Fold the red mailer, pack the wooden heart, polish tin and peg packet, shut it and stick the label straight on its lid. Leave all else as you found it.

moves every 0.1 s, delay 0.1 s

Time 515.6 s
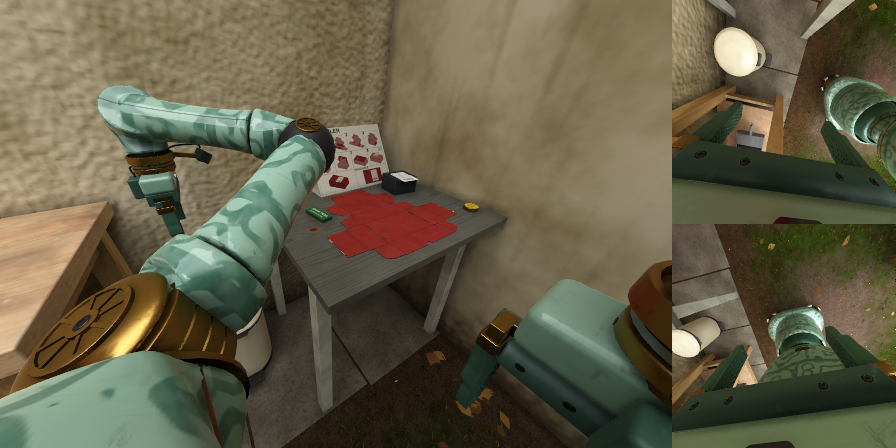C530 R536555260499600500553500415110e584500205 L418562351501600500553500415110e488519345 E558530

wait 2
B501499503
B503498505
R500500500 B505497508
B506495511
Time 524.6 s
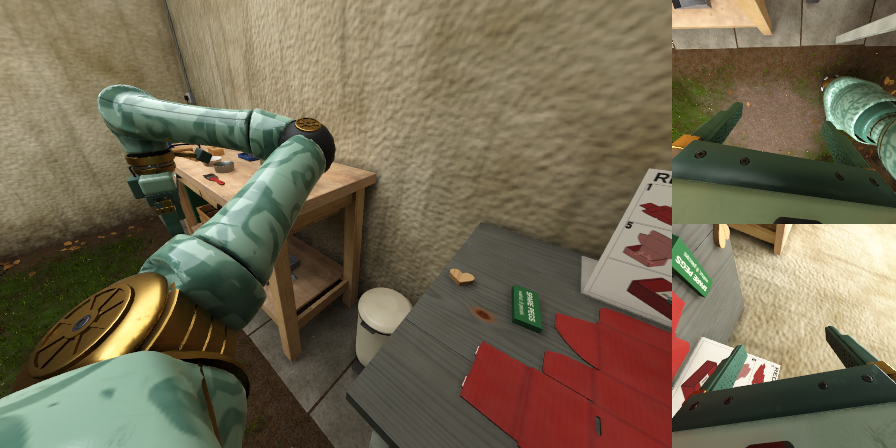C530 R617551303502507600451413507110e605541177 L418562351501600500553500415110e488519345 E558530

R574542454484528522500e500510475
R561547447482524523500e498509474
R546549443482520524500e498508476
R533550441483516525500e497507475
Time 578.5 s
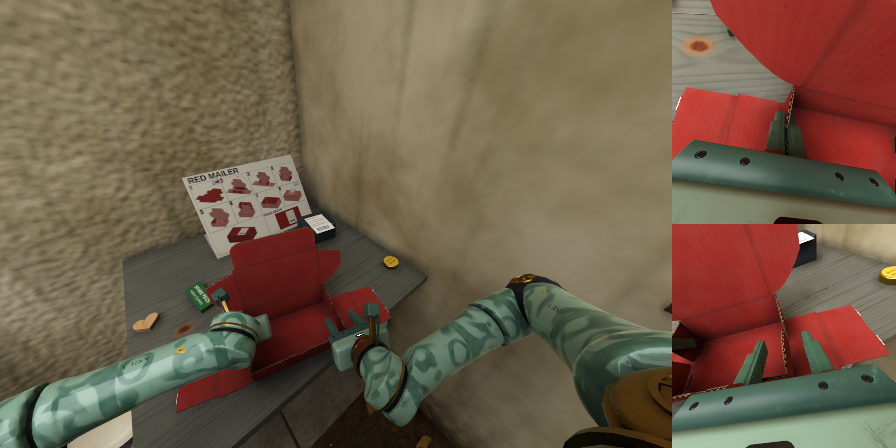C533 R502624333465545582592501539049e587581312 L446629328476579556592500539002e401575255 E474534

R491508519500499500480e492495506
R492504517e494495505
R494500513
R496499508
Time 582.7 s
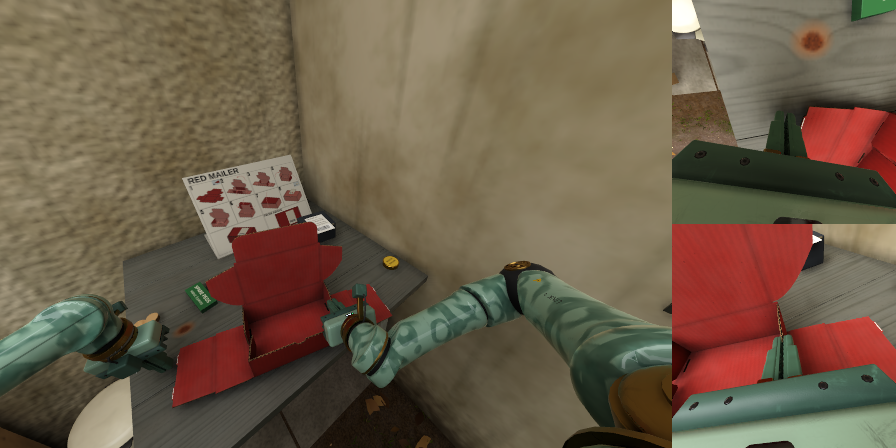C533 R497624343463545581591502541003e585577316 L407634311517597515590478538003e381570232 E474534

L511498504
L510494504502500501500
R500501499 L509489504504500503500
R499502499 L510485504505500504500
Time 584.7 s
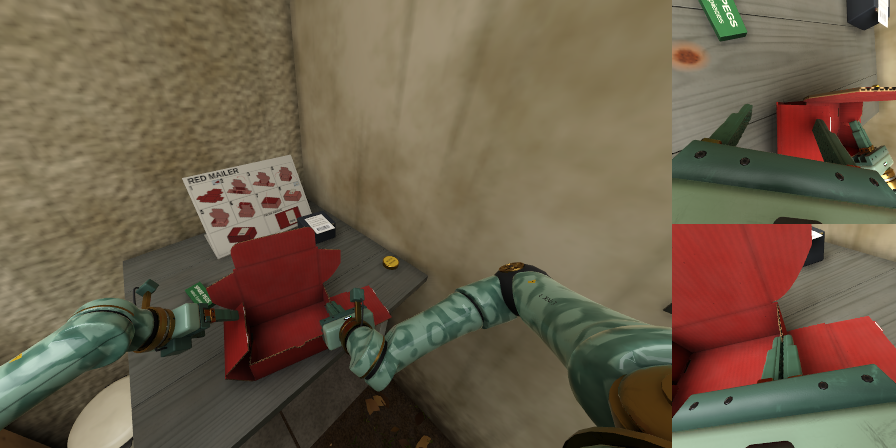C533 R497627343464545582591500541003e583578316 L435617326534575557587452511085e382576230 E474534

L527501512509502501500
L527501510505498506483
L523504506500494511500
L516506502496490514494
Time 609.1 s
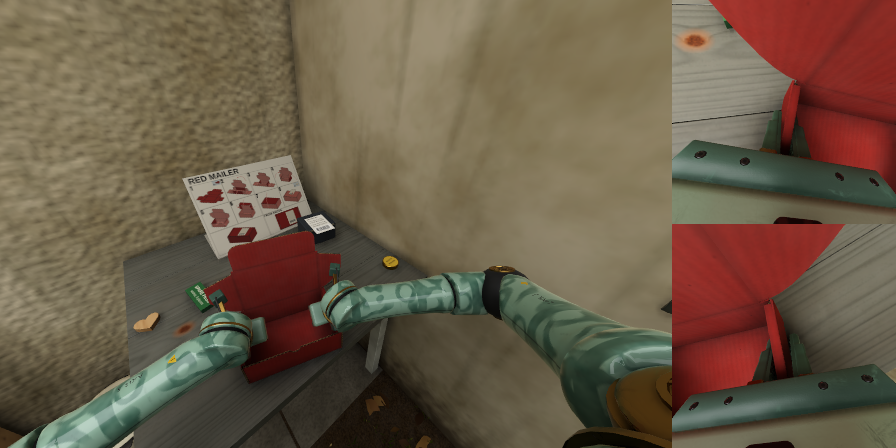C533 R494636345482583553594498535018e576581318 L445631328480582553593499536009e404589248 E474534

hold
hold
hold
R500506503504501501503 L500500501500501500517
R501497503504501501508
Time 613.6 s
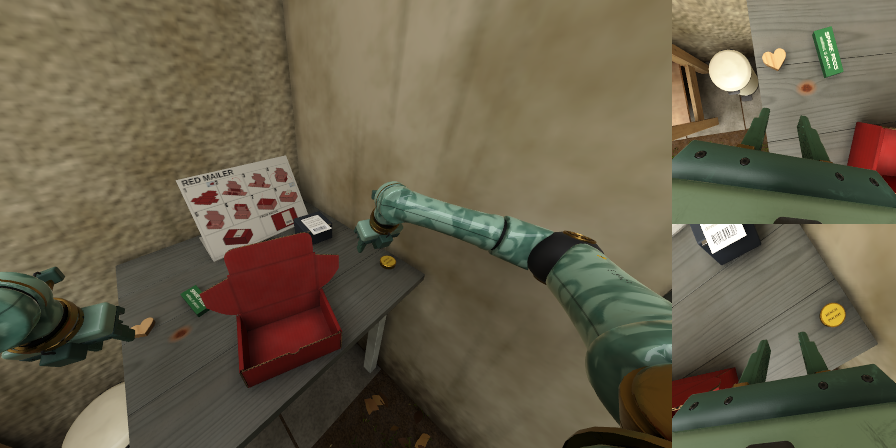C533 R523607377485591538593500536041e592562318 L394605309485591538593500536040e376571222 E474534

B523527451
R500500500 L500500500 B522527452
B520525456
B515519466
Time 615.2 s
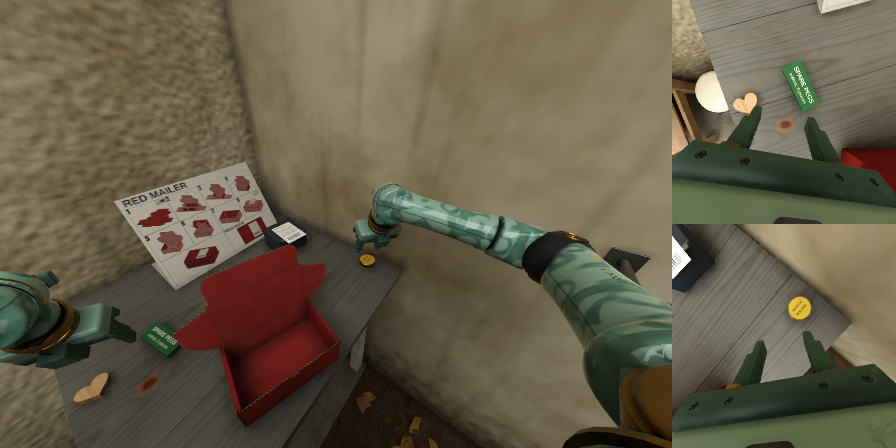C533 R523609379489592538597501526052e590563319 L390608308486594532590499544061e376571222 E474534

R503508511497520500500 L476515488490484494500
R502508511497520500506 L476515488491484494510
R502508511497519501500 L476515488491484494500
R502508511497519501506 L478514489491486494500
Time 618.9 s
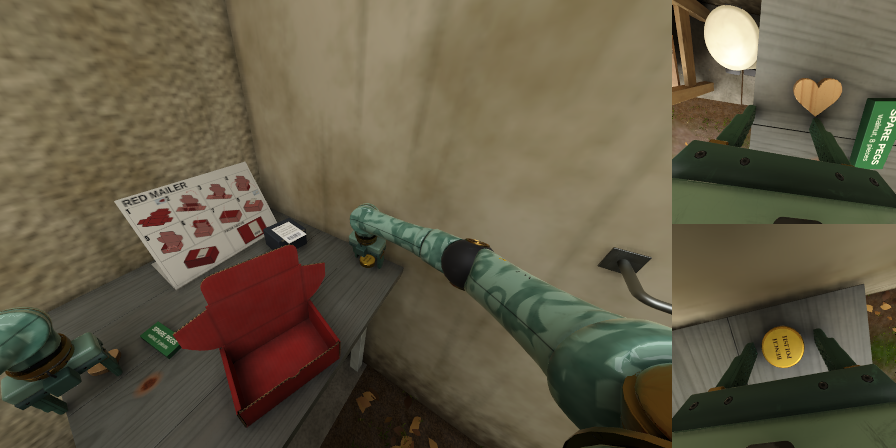C533 R529638396516596522581500441064e561571325 L372636301493600505563500577060e380577225 E474534

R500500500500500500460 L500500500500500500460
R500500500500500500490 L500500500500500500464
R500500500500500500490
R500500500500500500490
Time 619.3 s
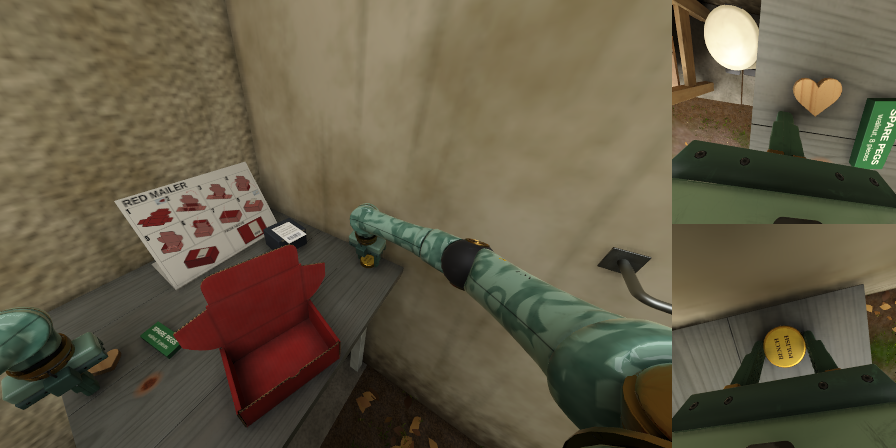C533 R529638396516596522581500441055e561571325 L372636301493600505563500577000e380577225 E474534

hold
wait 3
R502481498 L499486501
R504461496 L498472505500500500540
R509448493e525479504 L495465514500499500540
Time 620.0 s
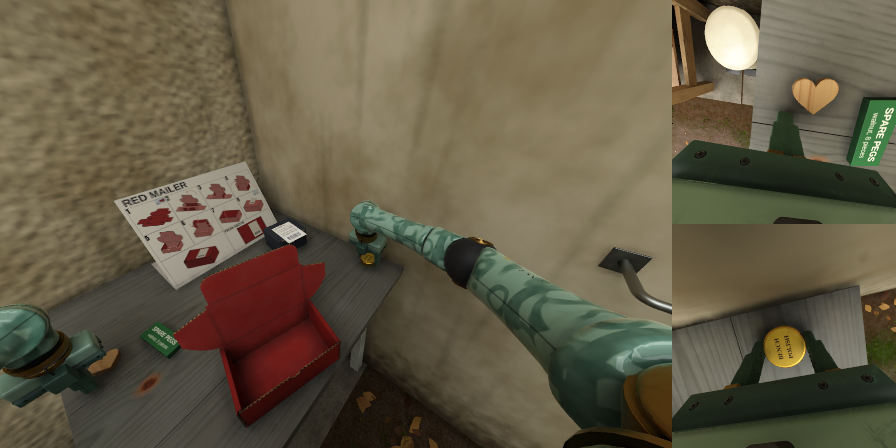C533 R530633395516596523581500441055e562570325 L372633301493600505563500577000e380576225 E474534

R512446489e527477502 L493467523500498500540
R514449488e527478500 L491473528500498500540
R514457488 L492481526500499500538
R510473492 L495490516
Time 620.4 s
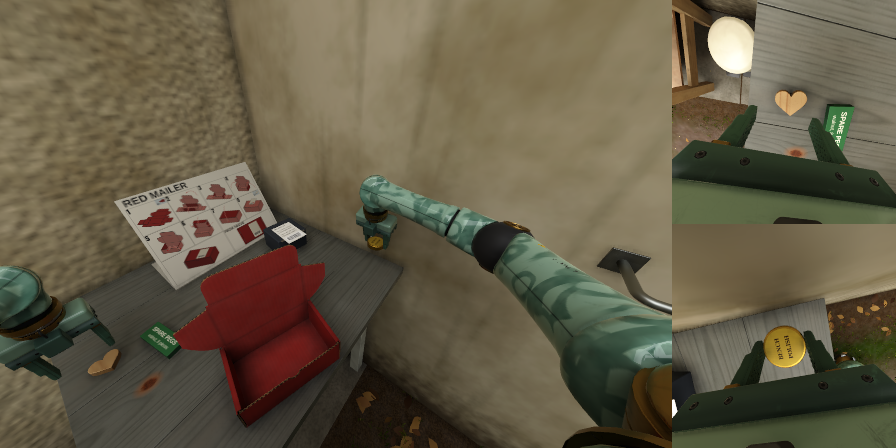C533 R534612392516596523581501441055e573562326 L369620311494600505562500579081e381570234 E474534

R504489497
hold
hold
hold
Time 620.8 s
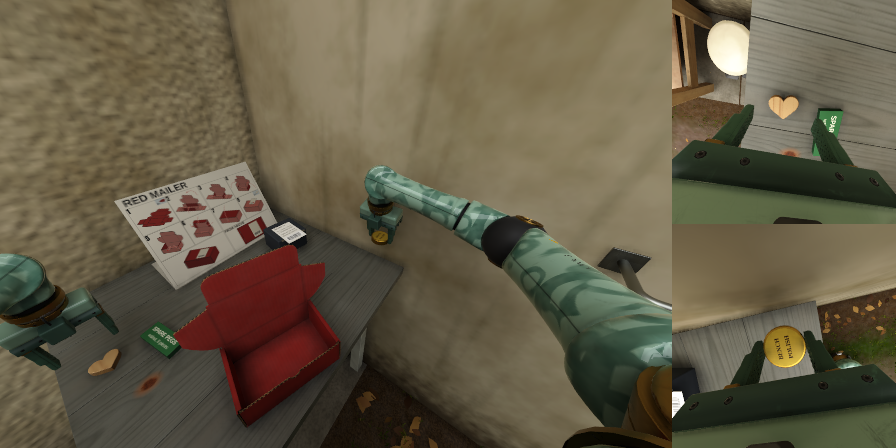C533 R536608390516596522581500441055e577559325 L368619313494600505561500579081e383568239 E474534

hold
R500499499 L500499500
hold
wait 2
L500511499
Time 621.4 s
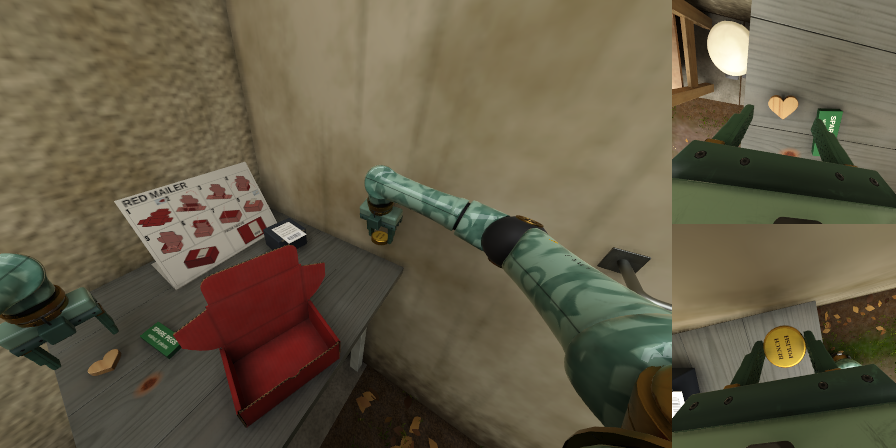C533 R536607390516596522581500441055e577559325 L368619314493600505561500579081e383568239 E474534

L499522499
L499528499
L499527500
L499527499
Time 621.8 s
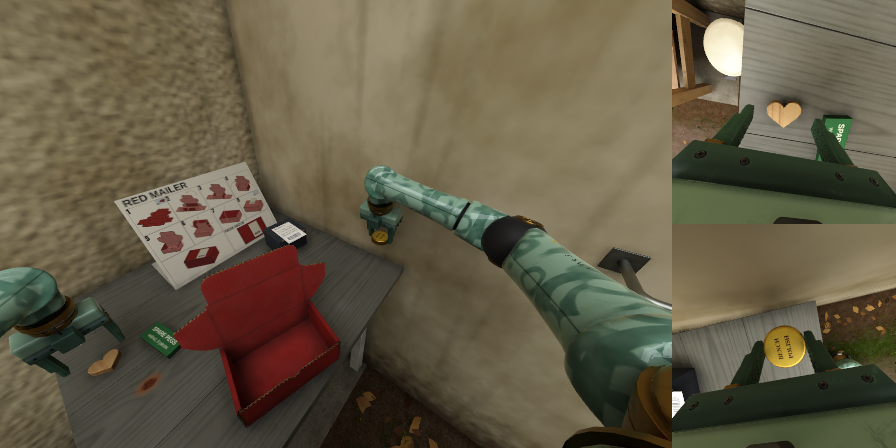C533 R536607390516596522581500441055e577559325 L367628314494600505561500579081e385571239 E474534

L499525499501501501500
L500516500
hold
hold
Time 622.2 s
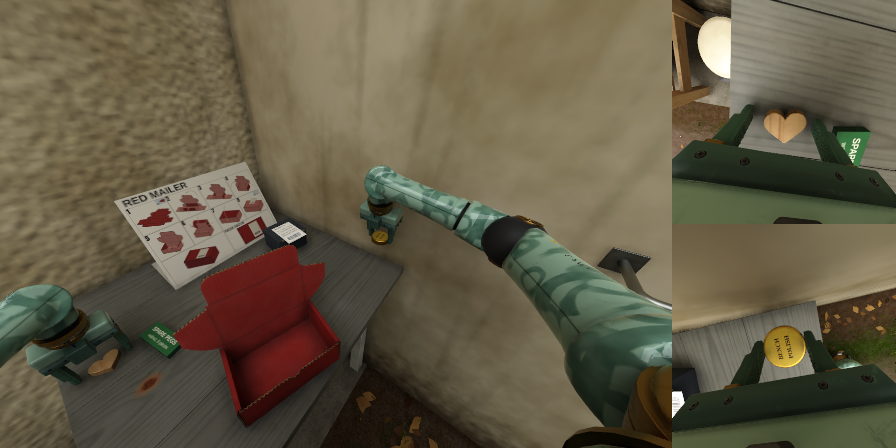C533 R536607390516596522581500441055e577559325 L367637314493600506562500578081e387575240 E474534

hold
L500499499
L500499499500500500460
L500499499500500500460
L500499500500500500460
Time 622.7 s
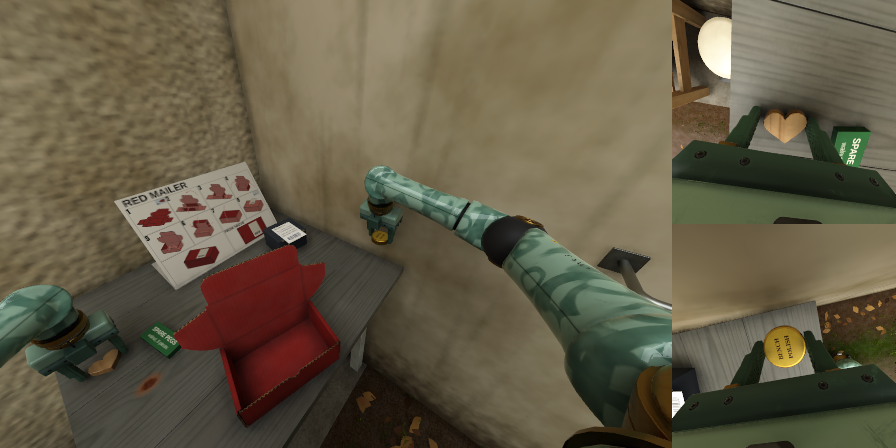C533 R536607390516596522581500441055e577559325 L367636314493600506562500578054e387575240 E474534

L500499500500500500490
L500499500500500500490
L500500499500500500490
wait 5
L504482497
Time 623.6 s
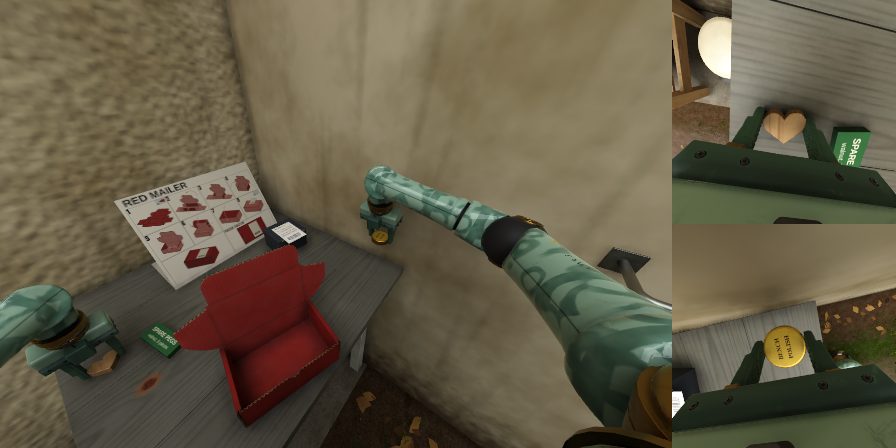C533 R536607390516596522581500441055e577559325 L367636314493600506562500578053e387575240 E474534

L510467494
L521464486500501500500
L533470477499503499500
L541478471499504499500
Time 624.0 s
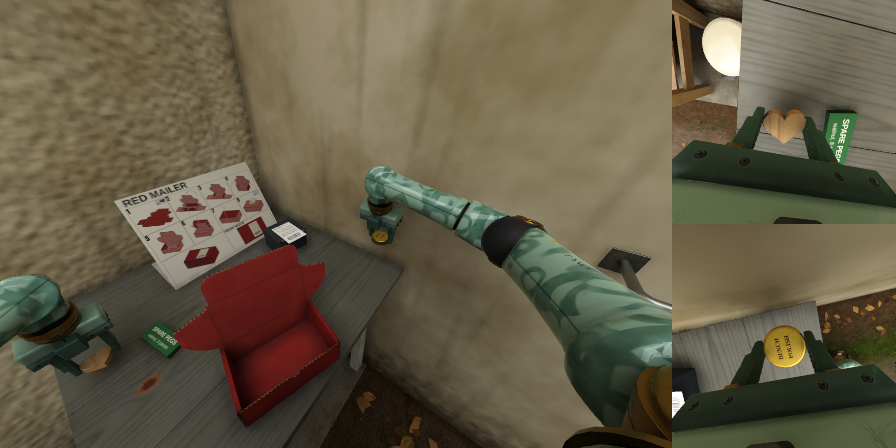C533 R536607390516596522581500441055e577559325 L371626311492599506563500578053e383573235 E474534

L544481469499503499500
L545483469499503499500
L545483470499503499500
L545483470499503499500
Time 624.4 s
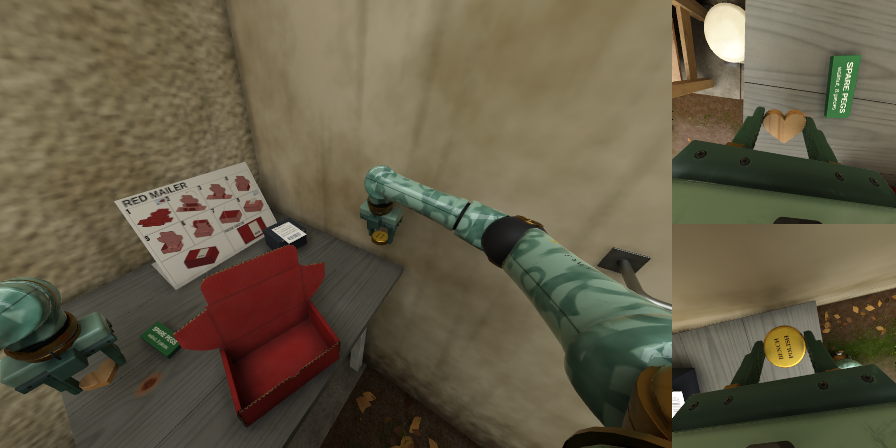C533 R536607390516596522581500441055e577559326 L389618299493599507566499575053e377571224 E474534

L545483469498504499500
L544483469498504500500
L545483470499503500500
L548484476499503499500
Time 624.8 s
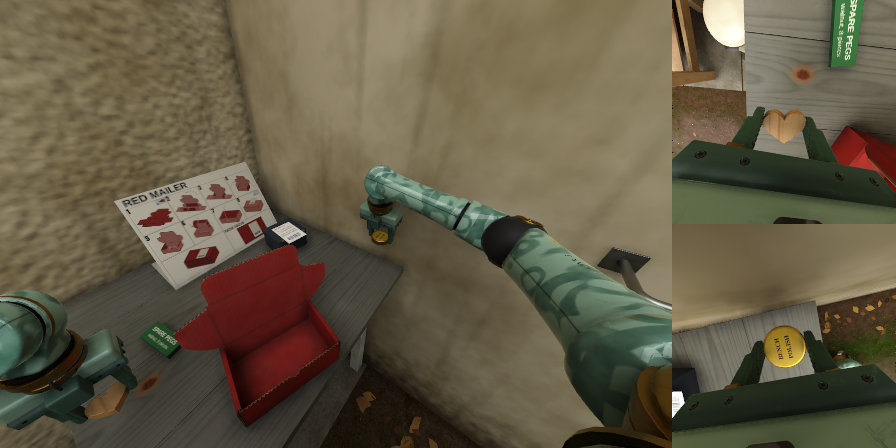C533 R536607390516596522581500441055e577559326 L407611286493600507570500572053e374566220 E474534

L551487484499504499500e506495524
L552492499499504500500e514499538
L552497513500504500500e522501548
L549501525500504499500e528503550
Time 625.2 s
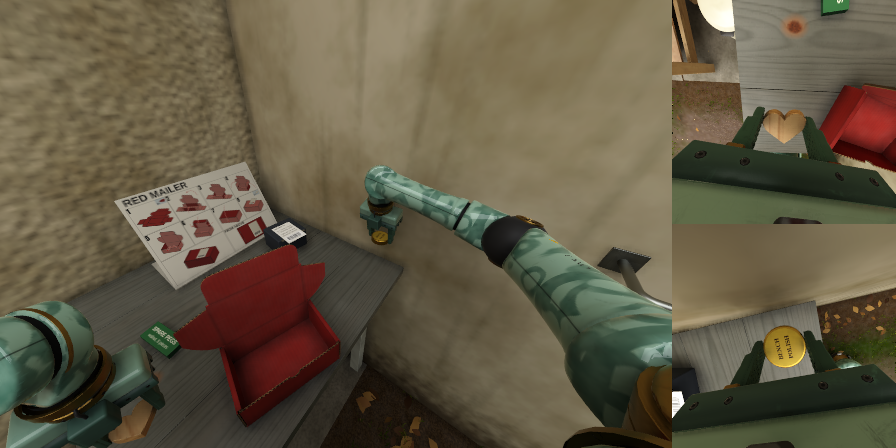C533 R536607390516596522581500441055e577559326 L427606280494600506573500568053e377563230 E474534

L546504531500504499500e532506547
L544505535501503499500e537506544
L544505535501503500500e539507539
L544505535501503499500e541507535
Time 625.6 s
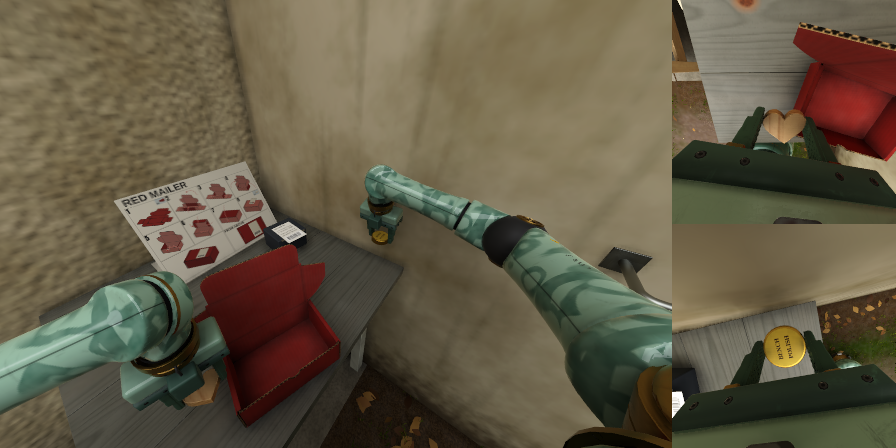C533 R536607390516596522581500441055e577559325 L447607292494600506577501564053e390564249 E474534

L544505535501504499500e544508532
L543505535501504499500e545508528
L543506534501503500500e547507525
L540505531502503500500e545506519
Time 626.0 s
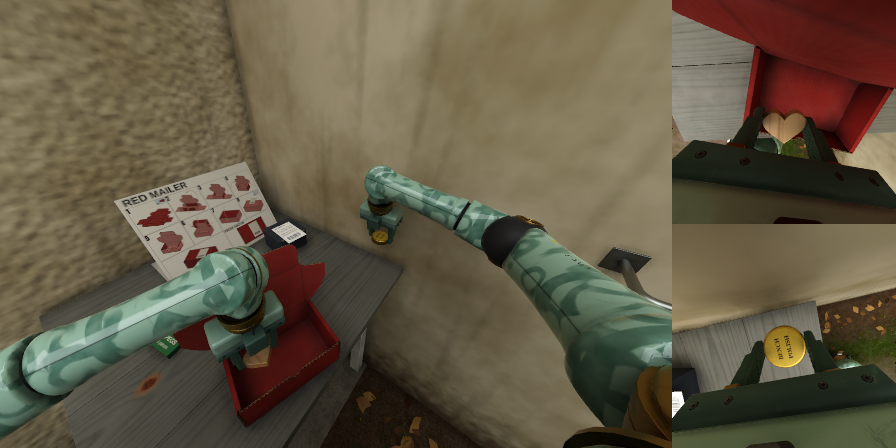C533 R536607390516596522581500441055e577559325 L465610307494600506580501560053e408567264 E474534

L534504526502503499500
L520502516
hold
L500500501
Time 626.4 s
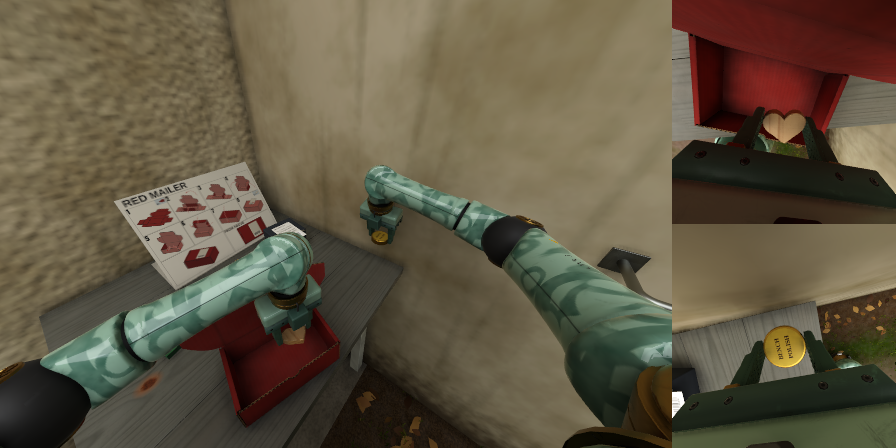C533 R535607390516596522581500441055e577559325 L478612317495600507582500558053e424568270 E474534

L500499499500500500500
hold
hold
hold
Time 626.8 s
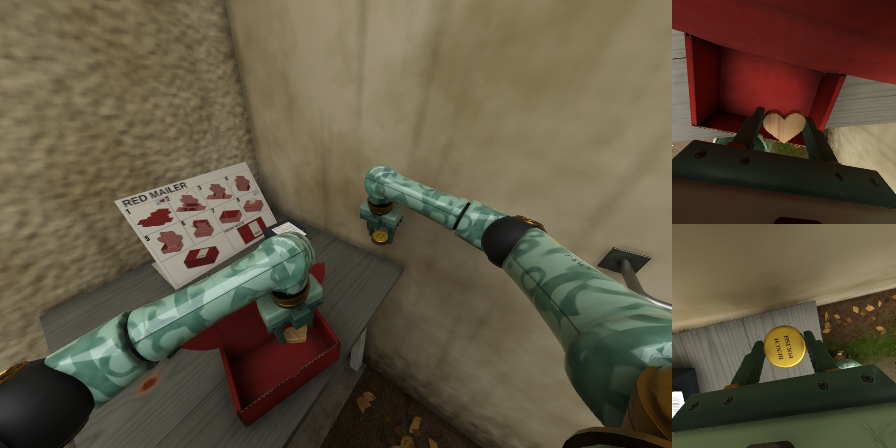C533 R536607390516596522581500441055e577559325 L479612318495600507582500558053e424568270 E474534

L501515499
L502530498
L503538497
L503536497
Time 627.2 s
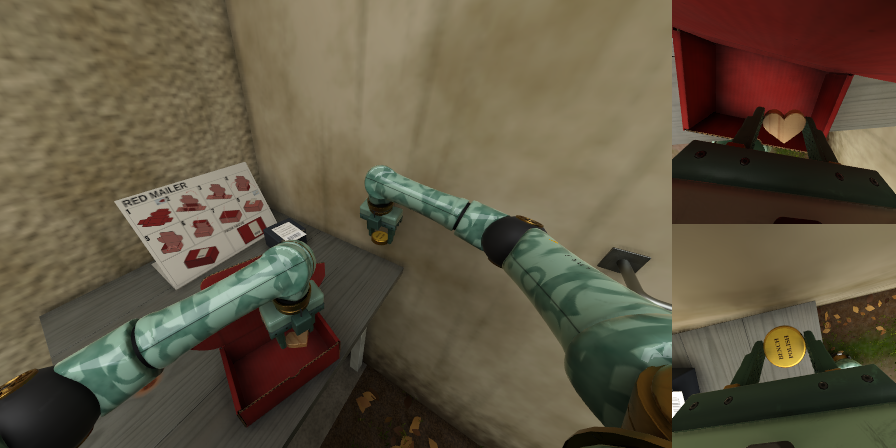C533 R536607390516596522581500441055e577559325 L479618317495600507582500558053e425572269 E474534

L503537497e508525489
R500499496500499500500 L502534497500500500511e508523490
R496499482500494500500 L502521498
R492499465500487500500 L501507499501500500500
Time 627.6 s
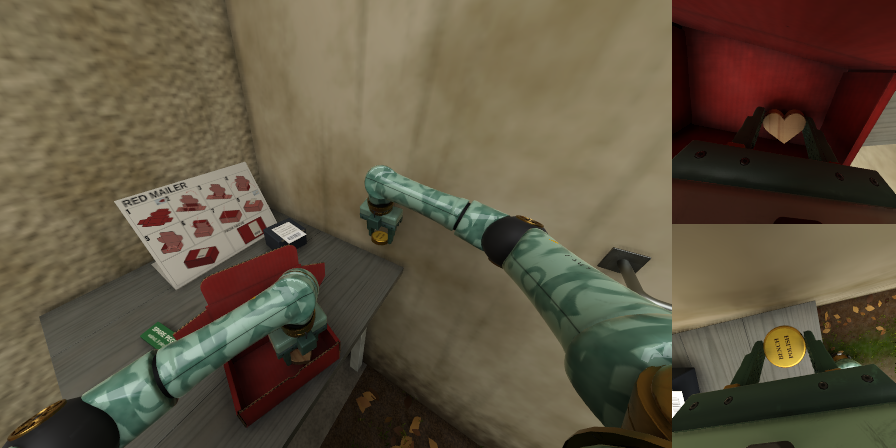C533 R536607390516596522581500441055e577559325 L480633317495600506582501558059e428582265 E474534

R489498452500483500500
R488498445500481499500 L500497499
R487498445499480499500 L500487501
R487499446498480500500 L499474502
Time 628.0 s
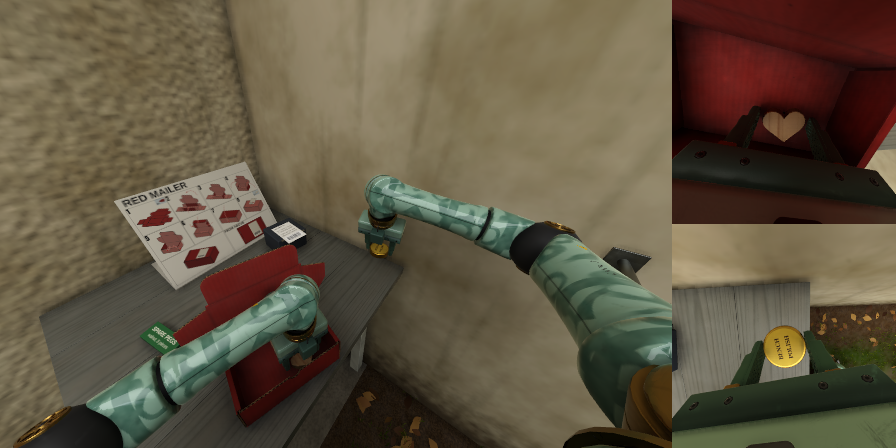C533 R531607373511596527592501461055e588560321 L480635316495600507582500558064e428583264 E474534

R484499447499480500500 L498462502
R480500449499480500500 L497457499
R473502455499480499500 L486468490500498500500
R466503462499480500500 L474482480500496500503
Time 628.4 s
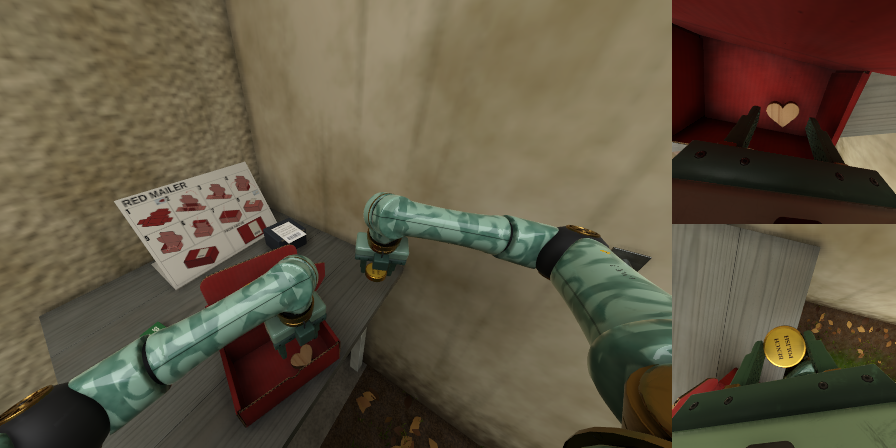C533 R525606351503596528599500488055e594560318 L480621317495600508582500558064e425575268 E474534

R457504469500480500500 L463489472499495500500e458494485
R452505474500480500500 L459489468499494500500e456493480
R449506477500480500500 L458489466499494500500e455491476
R448507478500480500500 L457489465499494501500e455489473
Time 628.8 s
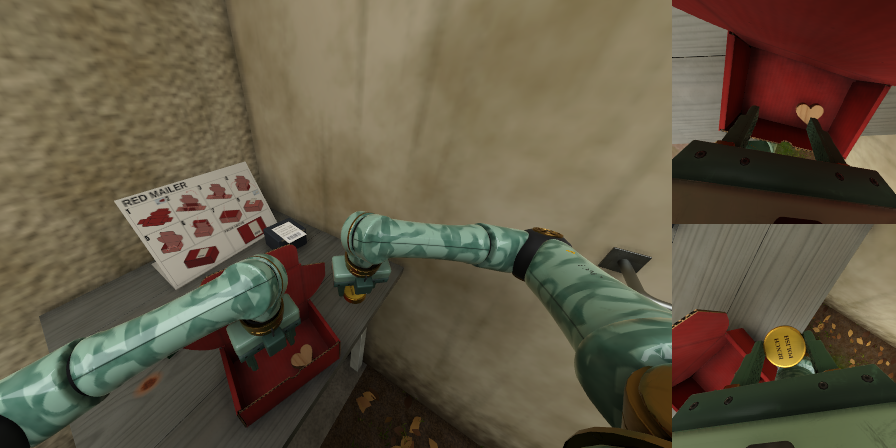C533 R508608338496596527599500517055e583564322 L467615307495600508578499563067e409571263 E474534

R448507479500480501500 L457489465499493501500e457488470
R448506479500480501500 L457489465499493500503e459487467
R452505480500482501500 L458489465499494500500e462487464
R458505482500485500500 L458489466499494500500e465487460
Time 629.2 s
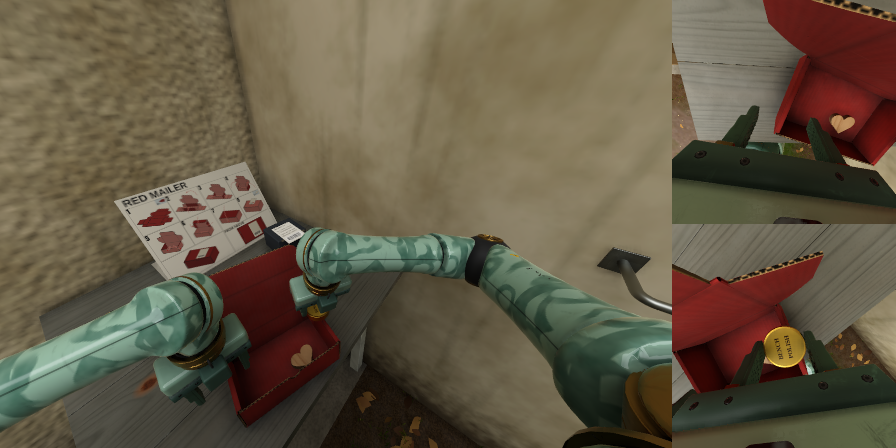C533 R486612329488596524589500545055e564570325 L449610293494600507572499570069e391567250 E474534

R475502489500491500500 L456489471499493500500e469487458
R491500496500496501500 L454490479499492501500e473489458
L455493499499492501500e483493470
L457496519499492500500e493497486
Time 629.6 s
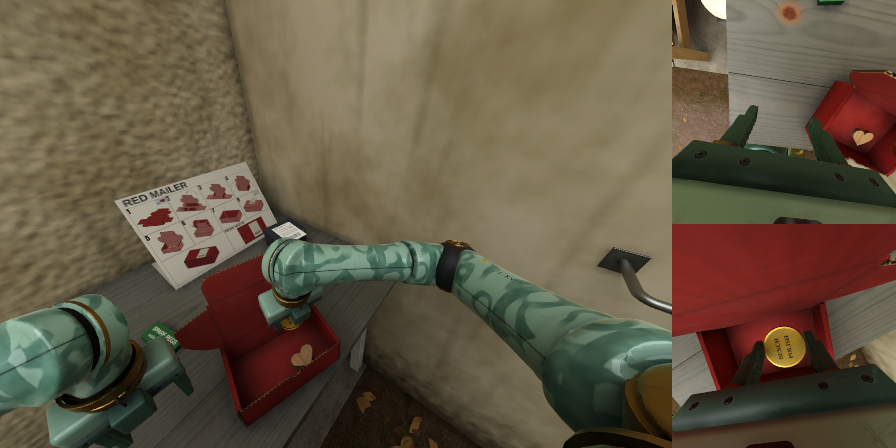C533 R475613324484596522582500558055e554572325 L430606281494600507565499576070e378562232 E474534

L462500535499492500500e501501502
L469502543499493500500e508503516
L472502547500493501500e512504522
L473502547501494501500e514504525
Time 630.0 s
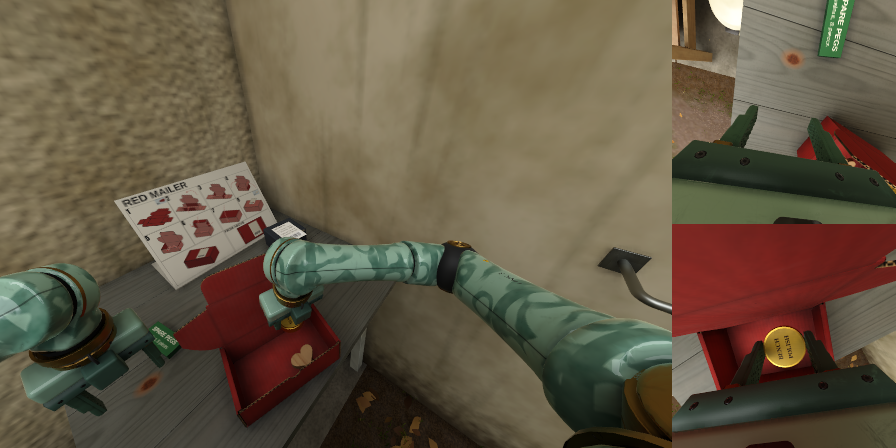C533 R475613324484596522582500558055e555572325 L415605293493600504556500583070e377562232 E474534

L472502547501494501500e516504526
L473504547501494500500
L474509545501493501500
L476516541501494501500
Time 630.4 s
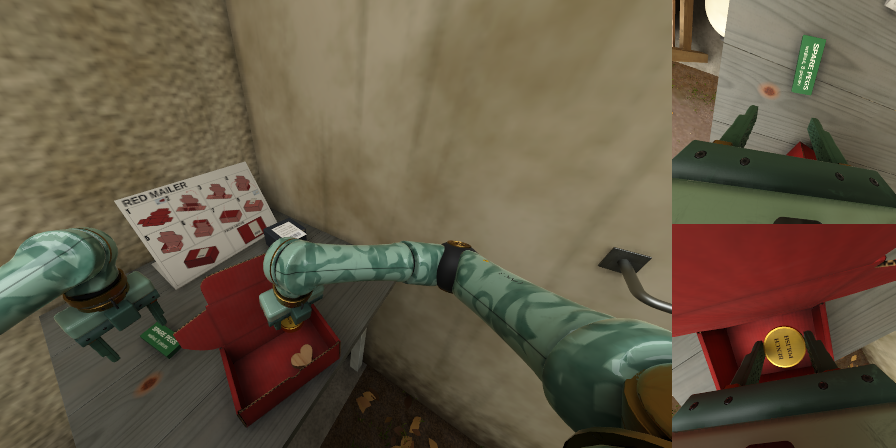C533 R475613324484596522582500558055e554572325 L403606313493600503548501588070e384563243 E474534

L483527528501496501500
L491533515
L497524505
hold
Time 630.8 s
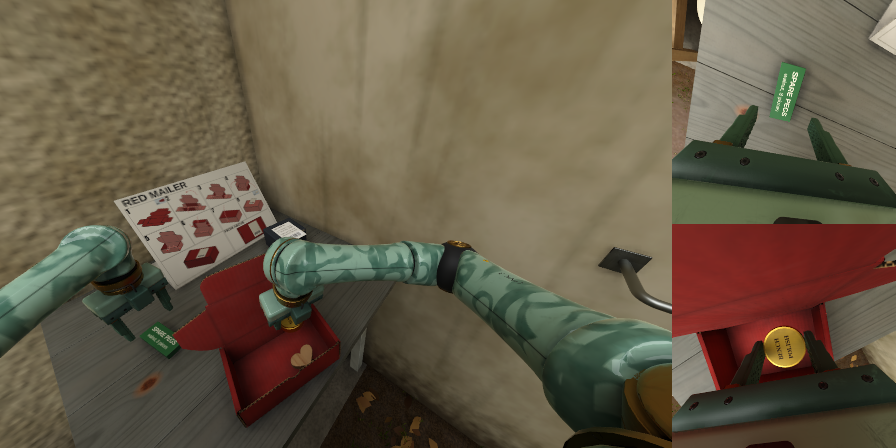C533 R475613324484596522582500558055e554572324 L396616325493600502542501591070e393567251 E474534

hold
hold
L500500500
hold
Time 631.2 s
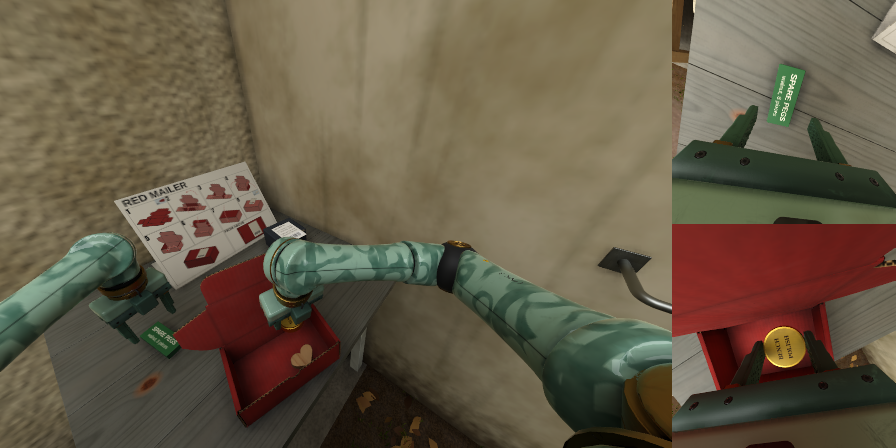C533 R475613324484596522582500558055e554572325 L395618326492600503543500590070e393568251 E474534

hold
hold
R499511500 L498511500
R498522502 L495523501500501500500
R498527502 L494529501
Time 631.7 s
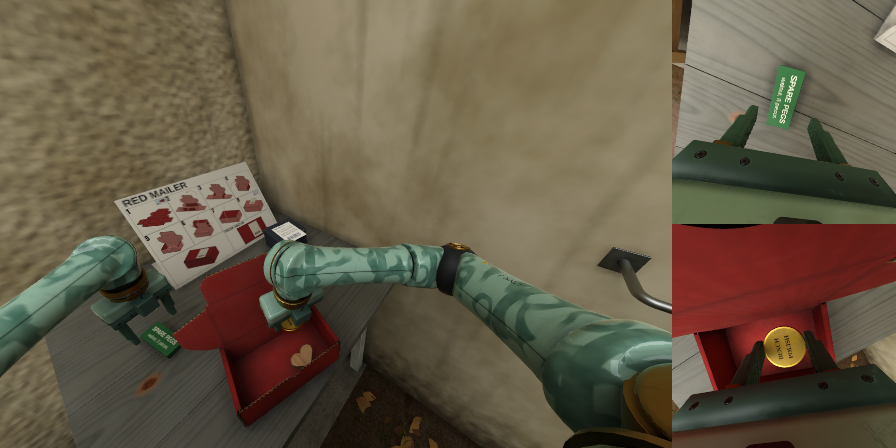C533 R475616324484596522582500558055e554573324 L395621326492600503543500590070e394569252 E474534

R498527502 L495528501501501500500
R498527502 L497526500
R497527502 L499523500
R497527502 L500515500
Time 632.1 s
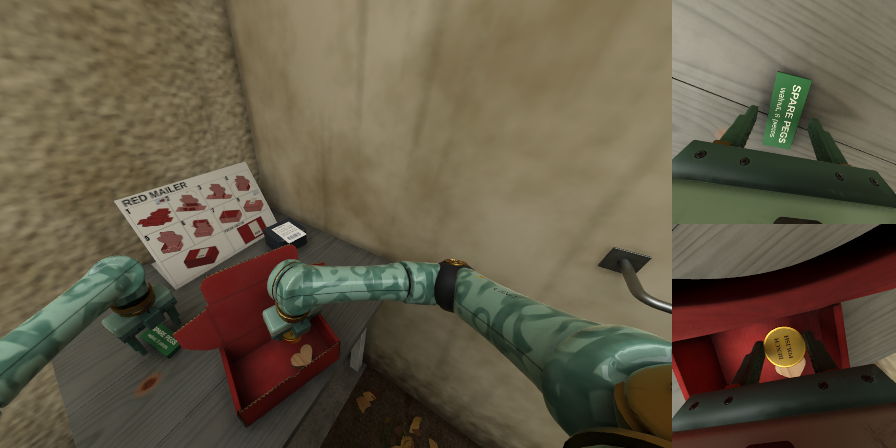C533 R474628326484596522582500558055e555580321 L393633327492600504544500590070e396574252 E474534

R498525502
R500515501
R500505500 L500499499
R500500499501500500500
